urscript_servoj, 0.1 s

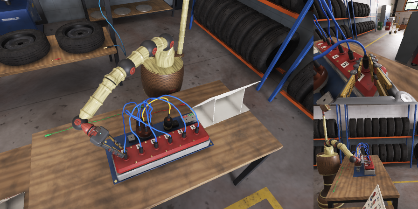R joints 62 76 8 28 69 88 66, 642 -600 163, 77 54 -35, 57 -82 0, 20. Torso joints 222. Base. Camera 1118 -653 1059, -58 31 -75, 46 89 1
servoj([1.0819, 1.3318, 0.1358, 0.4889, 1.1994, 1.5414, 1.1591])
rq_move(216)
set_torso([0.222])
set_base([0.000, 0.000, 0.0000])

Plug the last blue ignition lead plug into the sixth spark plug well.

servoj([1.0806, 1.3489, 0.1315, 0.4798, 1.1973, 1.5390, 1.1603])
rq_move(254)
set_base([0.000, 0.000, 0.0002])
